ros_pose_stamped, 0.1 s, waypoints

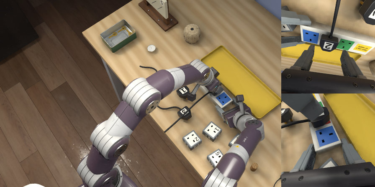R 617 206 23, 15 77 -62, 99 -15 6, 64. L 605 286 94, 39 5 -92, -12 99 0, 66. Camera 151 -188 1293, 14 45 -88, 85 -51 -12
right_pose: {position: {x: 0.6171, y: 0.2056, z: 0.0234}, orientation: {x: -0.674, y: -0.598, z: -0.345, w: 0.264}}
right_gripper: {position: 0.0637}
left_pose: {position: {x: 0.6052, y: 0.2863, z: 0.0939}, orientation: {x: -0.061, y: 0.977, z: 0.014, w: 0.203}}
left_gripper: {position: 0.0657}

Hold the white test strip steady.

right_pose: {position: {x: 0.6170, y: 0.2059, z: 0.0176}, orientation: {x: -0.676, y: -0.598, z: -0.341, w: 0.262}}
right_gripper: {position: 0.0604}
left_pose: {position: {x: 0.5871, y: 0.2858, z: 0.1039}, orientation: {x: -0.086, y: 0.956, z: 0.030, w: 0.278}}
